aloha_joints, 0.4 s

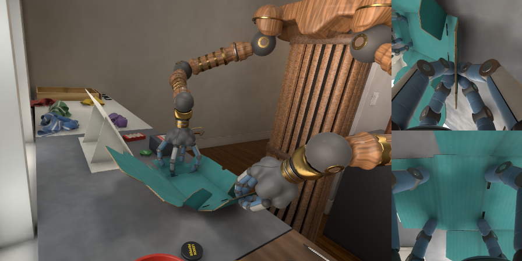R joints 48 67 -111 107 61 -78 22, 579 -162 881, 0 1 -100, 71 70 1, 120, tips 0 -70 179, 70 1 179, 0 70 179, -69 0 179. L joints 72 68 -108 104 102 -59 -23, 588 230 963, -1 -64 -77, -70 55 -46, 3, tips 0 11 178, 13 0 179, 2 -11 178, -11 1 178. Torso joints 476. Base. Camera 1061 598 1323, -57 -77 -29, -82 56 11
[1.264, 1.195, -1.878, 1.807, 1.774, -1.025, -0.399, 0.01, 0.000, 0.011, 0.178, 0.013, 0.000, 0.179, 0.002, -0.011, 0.178, -0.011, 0.001, 0.178, 0.839, 1.173, -1.934, 1.873, 1.070, -1.363, 0.382, 0.61, 0.000, -0.070, 0.179, 0.070, 0.001, 0.179, 0.000, 0.070, 0.179, -0.069, 0.000, 0.179, 0.476, 0.000, 0.000, 0.000]

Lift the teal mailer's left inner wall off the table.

[1.271, 1.289, -1.832, 1.882, 1.791, -1.059, -0.320, 0.04, 0.000, 0.015, 0.177, 0.016, -0.001, 0.178, 0.001, -0.014, 0.178, -0.015, 0.001, 0.178, 0.838, 1.168, -1.942, 1.865, 1.063, -1.359, 0.381, 0.62, 0.000, -0.070, 0.179, 0.068, -0.003, 0.180, 0.000, 0.070, 0.179, -0.074, -0.003, 0.180, 0.477, 0.000, 0.000, 0.000]
